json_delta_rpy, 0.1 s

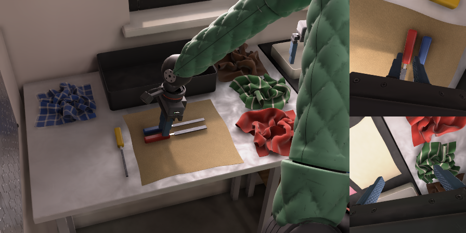R 740 3 185, 0 0 -100, 0 100 0, 110. L 623 463 39, -4 20 -98, 98 21 0, 24. Camera -356 519 943, 75 -7 -66, -9 -100 0

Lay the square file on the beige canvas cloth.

{"right": {"position": {"x": -0.4, "y": 0.0, "z": 0.3}}, "left": {"position": {"x": -0.4, "y": 0.0, "z": 4.3}}}
